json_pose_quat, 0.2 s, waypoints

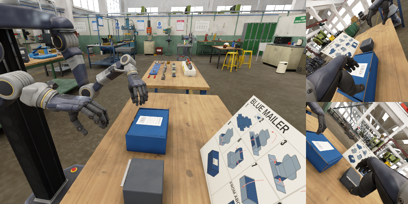R 450 -241 993, 42 0 -91, 88 26 41, 58, tips 15 10 125, 21 84 125, 4 83 125, -13 82 122, -27 84 110. L 506 58 950, 11 -25 -96, -56 79 -27, 55, tips 14 -12 124, 22 -83 127, 3 -81 126, -13 -79 122, -29 -81 111. Base. Camera 694 -619 1262, -14 90 -41, 99 15 0
{"right": {"position": [0.450, -0.241, 0.993], "rotation": [0.171, 0.596, 0.773, 0.131], "gripper": 0.058, "thumb": [0.015, 0.010, 0.125], "index": [0.021, 0.084, 0.125], "middle": [0.004, 0.083, 0.125], "ring": [-0.013, 0.082, 0.122], "little": [-0.027, 0.084, 0.110]}, "left": {"position": [0.506, 0.058, 0.950], "rotation": [0.014, -0.298, 0.945, -0.136], "gripper": 0.055, "thumb": [0.014, -0.012, 0.124], "index": [0.022, -0.083, 0.127], "middle": [0.003, -0.081, 0.126], "ring": [-0.013, -0.079, 0.122], "little": [-0.029, -0.081, 0.111]}, "base": [0.000, 0.000, 0.000]}

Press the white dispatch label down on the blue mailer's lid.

{"right": {"position": [0.451, -0.241, 0.993], "gripper": 0.060, "middle": [0.004, 0.084, 0.125], "ring": [-0.013, 0.085, 0.122], "little": [-0.027, 0.086, 0.110]}, "left": {"position": [0.493, 0.104, 0.964], "rotation": [0.043, -0.345, 0.931, -0.113], "gripper": 0.061, "thumb": [0.015, -0.008, 0.124], "index": [0.021, -0.085, 0.126], "middle": [0.003, -0.085, 0.126], "ring": [-0.012, -0.085, 0.122], "little": [-0.028, -0.087, 0.109]}}
